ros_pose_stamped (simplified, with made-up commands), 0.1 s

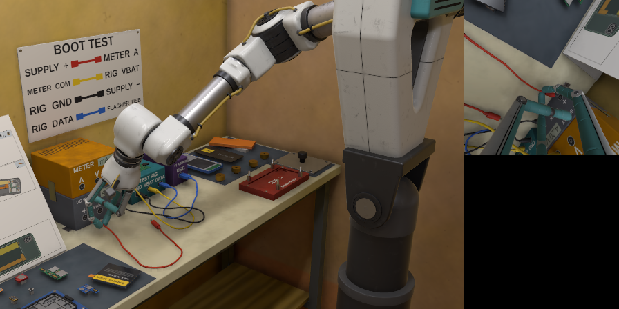R 647 35 32, 44 2 -90, 90 2 44, 33, tips 0 53 154, 6 4 200, -6 4 199. Base. Camera -296 766 646, 57 -74 -36, -79 -62 1
pose: {position: {x: 0.6467, y: 0.0351, z: 0.0318}, orientation: {x: 0.681, y: 0.696, z: 0.165, w: 0.157}}
gripper: {position: 0.0327}
thumb: {thumb_x: 0.0000, thumb_y: 0.0535, thumb_z: 0.1542}
index: {index_x: 0.0065, index_y: 0.0038, index_z: 0.1997}
middle: {middle_x: -0.0063, middle_y: 0.0036, middle_z: 0.1994}
base: {forward: 0.0000, left: 0.0000, turn_left: 0.000}

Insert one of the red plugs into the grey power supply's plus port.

pose: {position: {x: 0.6497, y: 0.0350, z: 0.0316}, orientation: {x: 0.681, y: 0.696, z: 0.165, w: 0.157}}
gripper: {position: 0.0447}
thumb: {thumb_x: 0.0000, thumb_y: 0.0529, thumb_z: 0.1537}
index: {index_x: -0.0167, index_y: 0.0010, index_z: 0.1907}
middle: {middle_x: 0.0166, middle_y: 0.0019, middle_z: 0.1905}
base: {forward: 0.0000, left: 0.0001, turn_left: 0.000}
